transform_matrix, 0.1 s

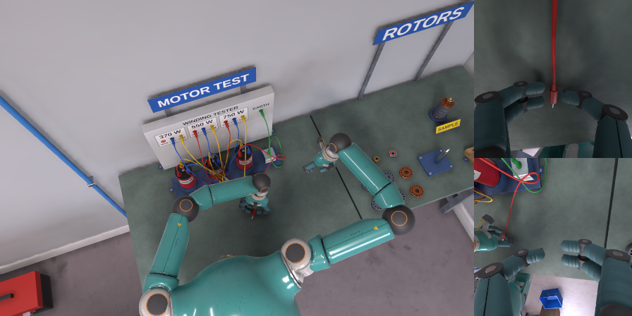R 393 -439 192, 9 20 -98, 0 -98 -20, 22, tips 0 -20 130, 12 19 131, -12 19 130. L 365 -174 7, -13 18 -97, -56 -83 -8, 22, tips 0 20 129, 12 -19 130, -12 -19 130. Base. Camera -91 -37 1548, 42 -9 -90, -31 -95 -5
right matrix: 0.996 0.002 0.089 0.393 -0.016 -0.979 0.202 -0.439 0.088 -0.203 -0.975 0.192; gripper: 0.022; thumb: 0.000 -0.020 0.130; index: 0.012 0.019 0.131; middle: -0.012 0.019 0.130
left matrix: 0.820 -0.558 -0.129 0.365 -0.533 -0.826 0.185 -0.174 -0.210 -0.083 -0.974 0.007; gripper: 0.022; thumb: 0.000 0.020 0.129; index: 0.012 -0.019 0.130; middle: -0.012 -0.019 0.130
base: 0.000 0.000 0.000

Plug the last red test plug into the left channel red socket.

right thumb: 0.000 -0.021 0.129; index: 0.012 0.020 0.130
left matrix: 0.820 -0.558 -0.128 0.362 -0.533 -0.826 0.184 -0.173 -0.208 -0.082 -0.975 -0.001
